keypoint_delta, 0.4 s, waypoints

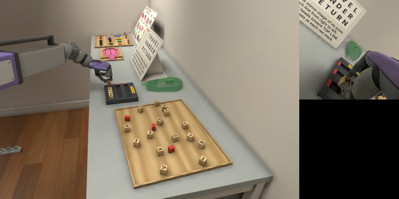R -212 492 977, 20 98 7, 95 -21 23, 0, tips 15 34 121, 15 66 122, 7 33 73, -8 28 67, -16 31 58. Base. Camera 1385, 1 53 85, 100 -1 0

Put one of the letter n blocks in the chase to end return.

R501508500t499504499i500495499m500500500r500500498l500500501 B500500500
